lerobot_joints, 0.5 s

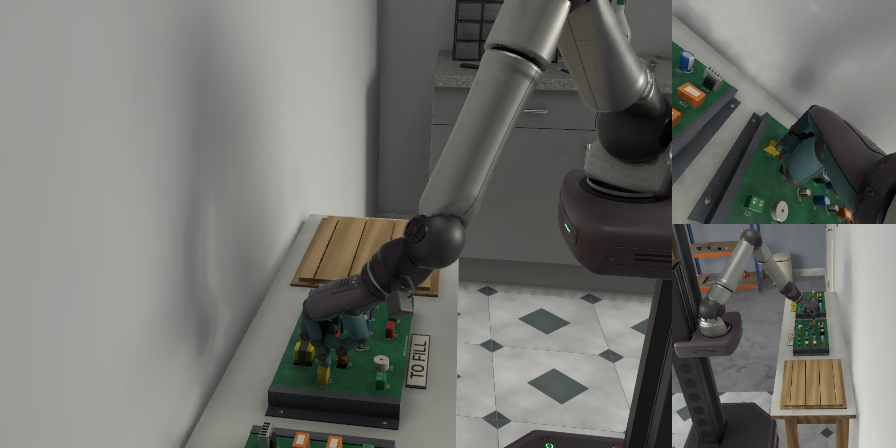R joints -48 49 0 100 93 -34 -55, 495 333 45, 12 -8 -99, 99 0 12, 0, tips 21 44 80, 18 46 124, 6 44 74, -10 40 66, -22 38 59. Torso joints 644. Base. Camera 347 1111 586, 15 -91 -39, -99 -17 -1
{"j1.pos": -48.5, "j2.pos": 48.7, "j3.pos": -0.4, "j4.pos": 99.5, "j5.pos": 92.7, "j6.pos": -33.8, "j7.pos": -55.2, "grip.pos": 0, "thumb_x.pos": 20.9, "thumb_y.pos": 44.3, "thumb_z.pos": 80.3, "index_x.pos": 17.5, "index_y.pos": 45.8, "index_z.pos": 123.9, "middle_x.pos": 6.1, "middle_y.pos": 43.7, "middle_z.pos": 74.3, "ring_x.pos": -10.4, "ring_y.pos": 39.8, "ring_z.pos": 66.5, "little_x.pos": -22.0, "little_y.pos": 38.5, "little_z.pos": 59.3, "t1.pos": 643.6, "forward.pos": 0.0, "left.pos": 0.0, "turn_left.pos": 0.0}

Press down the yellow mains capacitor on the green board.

{"j1.pos": -47.1, "j2.pos": 46.9, "j3.pos": 1.2, "j4.pos": 99.1, "j5.pos": 96.7, "j6.pos": -34.6, "j7.pos": -60.9, "grip.pos": 0, "thumb_x.pos": 20.9, "thumb_y.pos": 43.7, "thumb_z.pos": 80.4, "index_x.pos": 15.5, "index_y.pos": 54.0, "index_z.pos": 125.9, "middle_x.pos": 6.1, "middle_y.pos": 43.8, "middle_z.pos": 74.4, "ring_x.pos": -10.4, "ring_y.pos": 39.8, "ring_z.pos": 66.3, "little_x.pos": -21.9, "little_y.pos": 38.5, "little_z.pos": 59.8, "t1.pos": 643.0, "forward.pos": 0.0, "left.pos": 0.0, "turn_left.pos": 0.0}
